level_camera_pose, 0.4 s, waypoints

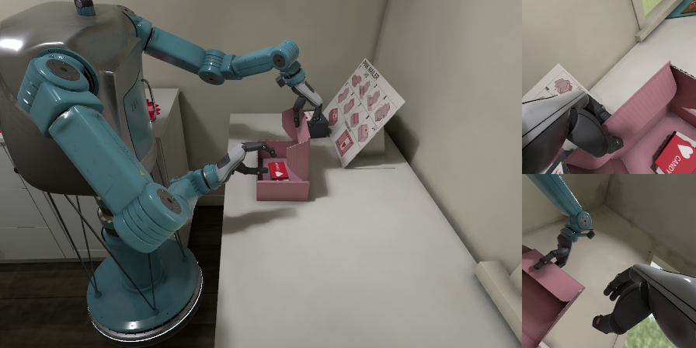R 26 501 701, 92 31 23, 30 -95 8, 40, tips 14 19 125, 21 74 125, 4 74 125. L 149 503 907, -14 99 -6, -99 -14 7, 14, tips 15 -27 125, 21 -56 126, 4 -55 125. Base. Camera 1446, 1 61 79, 100 -2 0
R507625425592531523530405508040t500500500i500500500m500500500 L537626477486599494401486507014t500500500i500500500m500500500 B500500500

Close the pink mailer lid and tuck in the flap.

L528629477512599492401513506011t500497500i500501500
